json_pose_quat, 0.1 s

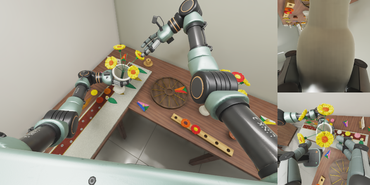R 632 40 408, -20 71 -68, 96 0 -28, 66, tips 0 -42 146, 12 41 146, -12 41 147. L 607 124 241, 24 -97 -6, 96 23 14, 42, tips 0 34 143, 12 -22 143, -12 -28 144. Base. Camera 126 9 823, 54 6 -84, 12 -99 0
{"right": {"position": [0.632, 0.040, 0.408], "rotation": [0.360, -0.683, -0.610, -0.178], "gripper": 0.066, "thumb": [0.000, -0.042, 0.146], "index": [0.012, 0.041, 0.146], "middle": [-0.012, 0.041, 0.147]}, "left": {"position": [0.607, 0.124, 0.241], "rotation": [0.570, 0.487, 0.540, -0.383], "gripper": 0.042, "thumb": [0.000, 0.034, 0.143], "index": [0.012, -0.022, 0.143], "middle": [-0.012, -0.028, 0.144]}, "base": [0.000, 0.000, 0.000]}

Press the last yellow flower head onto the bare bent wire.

{"right": {"position": [0.626, 0.026, 0.392], "rotation": [0.339, -0.692, -0.605, -0.202], "gripper": 0.067, "thumb": [0.000, -0.042, 0.145]}, "left": {"position": [0.609, 0.127, 0.239], "rotation": [0.566, 0.493, 0.545, -0.373], "gripper": 0.027, "thumb": [0.000, 0.003, 0.134], "index": [0.012, -0.005, 0.139], "middle": [-0.012, -0.004, 0.138]}}
